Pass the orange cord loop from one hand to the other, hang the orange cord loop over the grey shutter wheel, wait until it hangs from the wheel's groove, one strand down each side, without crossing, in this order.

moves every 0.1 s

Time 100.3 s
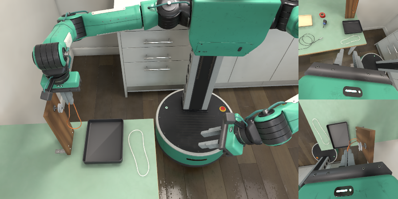C553 R429677379500600500400500493000e420661463 L538675342433571522531499595030e654631380

hold
hold
hold
hold
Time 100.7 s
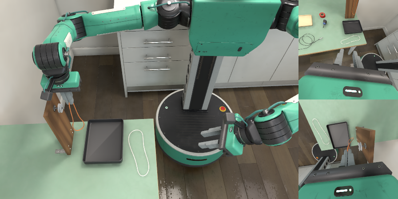C553 R429677379500600500400500493000e420661463 L538675342433571522531499595030e654631380

hold
hold
hold
hold
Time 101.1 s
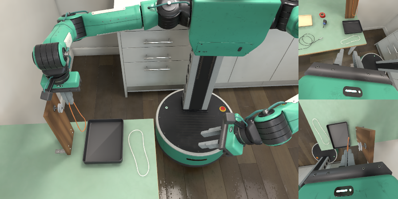C553 R429677379500600500400500493000e420661463 L538675342433571522531499595030e654631380

hold
hold
hold
hold
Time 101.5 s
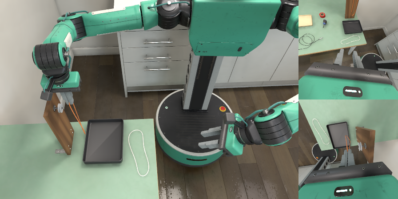C553 R429677379500600500400500493000e420661463 L538675342433571522531499595030e654631380

hold
hold
hold
hold
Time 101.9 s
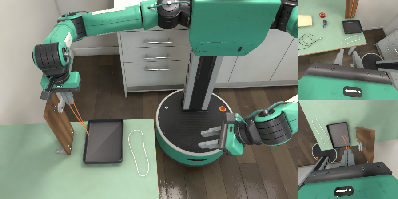C553 R429677379500600500400500493000e420661463 L538675342433571522531499595030e654631380

hold
hold
hold
hold
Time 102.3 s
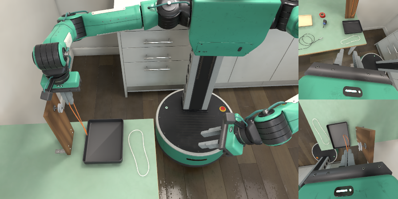C553 R429677379500600500400500493000e420661463 L538675342433571522531499595030e654631380

hold
hold
hold
hold
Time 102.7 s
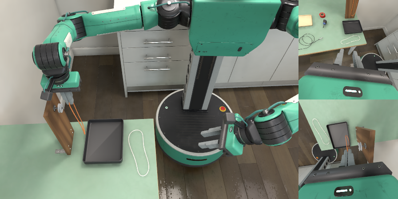C553 R429677379500600500400500493000e420661463 L538675342433571522531499595030e654631380

hold
hold
hold
hold
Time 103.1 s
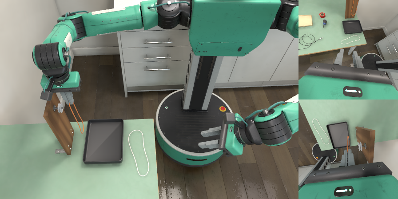C553 R429677379500600500400500493000e420661463 L538675342433571522531499595030e654631380

hold
hold
hold
hold
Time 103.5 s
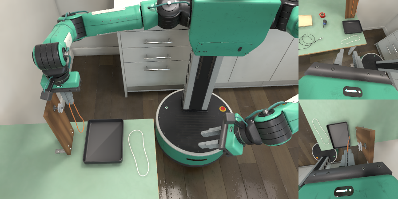C553 R429677379500600500400500493000e420661463 L538675342433571522531499595030e654631380

hold
hold
hold
hold
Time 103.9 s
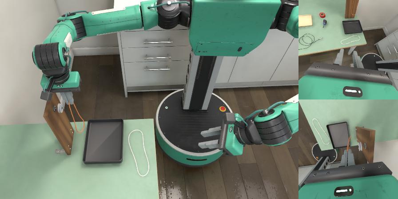C553 R429677379500600500400500493000e420661463 L538675342433571522531499595030e654631380

hold
hold
hold
hold
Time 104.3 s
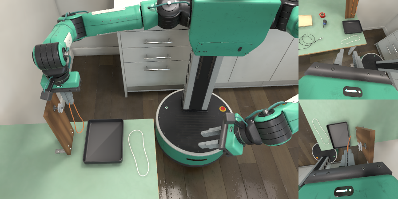C553 R429677379500600500400500493000e420661463 L538675342433571522531499595030e654631380

hold
hold
hold
hold
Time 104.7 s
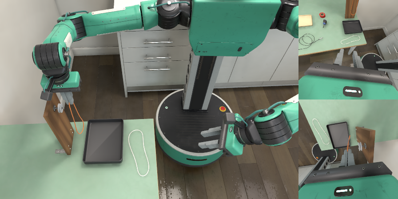C553 R429677379500600500400500493000e420661463 L538675342433571522531499595030e654631380

hold
hold
hold
hold
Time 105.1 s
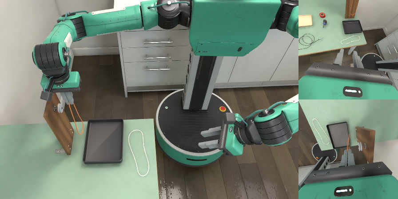C553 R429677379500600500400500493000e420661463 L538675342433571522531499595030e654631380

hold
hold
hold
hold
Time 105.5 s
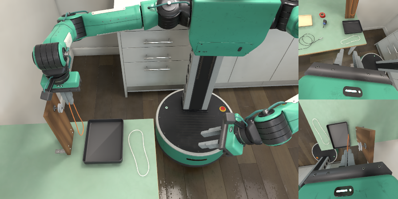C553 R429677379500600500400500493000e420661463 L538675342433571522531499595030e654631380

hold
hold
hold
hold
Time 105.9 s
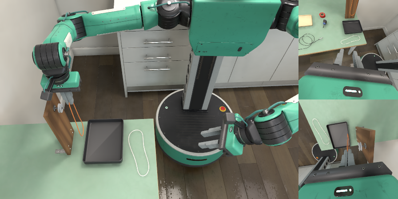C553 R429677379500600500400500493000e420661463 L538675342433571522531499595030e654631380

hold
hold
hold
hold
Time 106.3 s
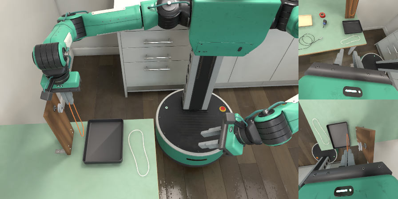C553 R429677379500600500400500493000e420661463 L538675342433571522531499595030e654631380

hold
hold
hold
hold
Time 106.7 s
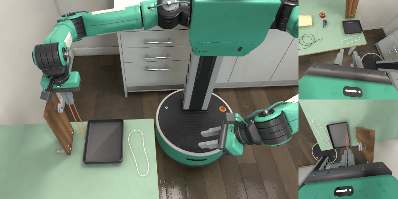C553 R429677379500600500400500493000e420661463 L538675342433571522531499595030e654631380

hold
hold
hold
hold
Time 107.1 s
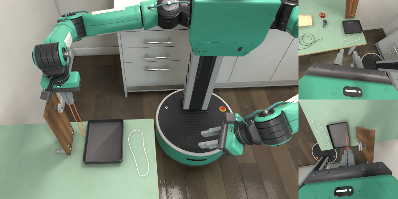C553 R429677379500600500400500493000e420661463 L538675342433571522531499595030e654631380

hold
hold
hold
hold
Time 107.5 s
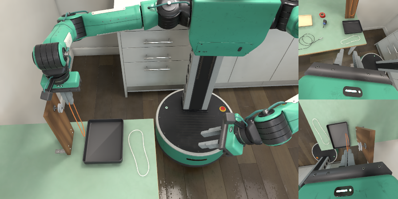C553 R429677379500600500400500493000e420661463 L538675342433571522531499595030e654631380

hold
R500499502
R495500501
R490501501
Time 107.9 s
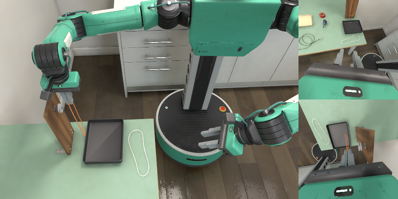C553 R428677379500600500400500493000e419661464 L538675342433571522531499595030e654631380

R488502501
R488502501
R488502500
R488501500500500501500
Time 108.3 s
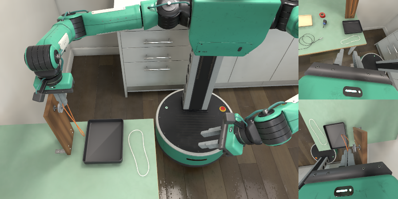C553 R422678379500600500400500493000e419660464 L538675342433571522531499595030e654631380

R488501500
R488501500
R493501503
R498500506
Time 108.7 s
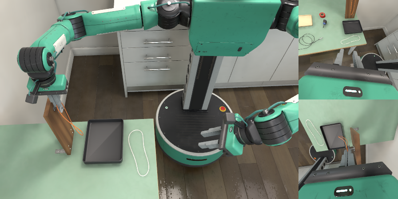C553 R417680379500600500400500493000e419660465 L538675342433571522531499595030e654631380

R501499508
R501499507
R501499507
R501500507
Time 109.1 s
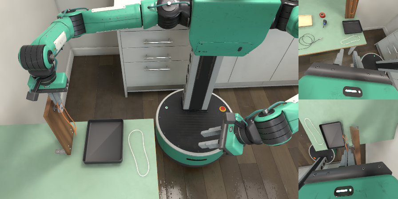C553 R417680381500600500400500493000e419659468 L538675342433571522531499595030e654631380

R501501503
R501501499
R502501496
R502501496
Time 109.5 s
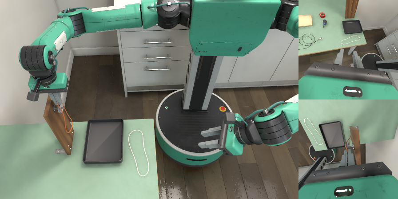C553 R417681381500600500400500493000e419659468 L538675342433571522531499595030e654631380

hold
hold
R501499502
hold
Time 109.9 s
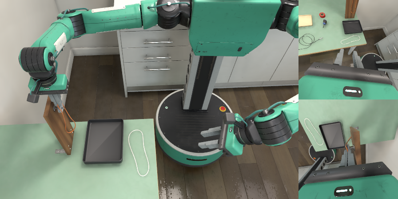C553 R417681381500600500400500493000e419660467 L538675342433571522531499595030e654631380

R501499501
hold
hold
hold
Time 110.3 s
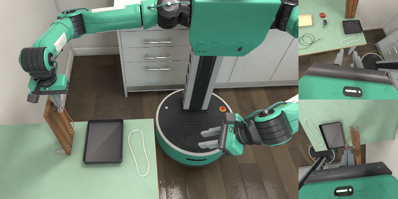C553 R417681380500600500400500493000e419660467 L538675342433571522531499595030e654631380

hold
hold
hold
hold
